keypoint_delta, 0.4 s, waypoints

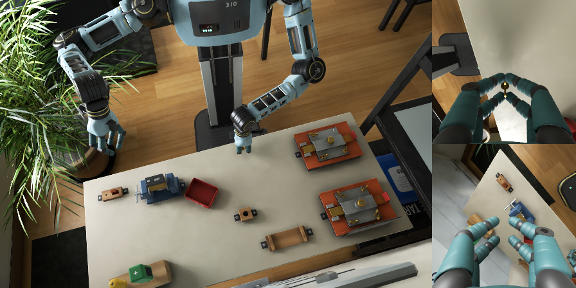R -386 808 395, -9 94 -32, 49 32 81, 14, tips 19 -15 131, 19 15 131, -19 15 131, -19 -15 131. L 33 1097 517, 1 100 0, 7 0 -100, 0, tips 19 8 130, 19 -5 130, -19 -5 130, -19 10 130. Base. Camera 1138, -6 90 44, 100 7 0

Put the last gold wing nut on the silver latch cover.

R500500500499498497503501504t500500500i500501500m500500500r500500500 L646440553499488444496498443t500492496i500514493m500513493r500487494 B500500500
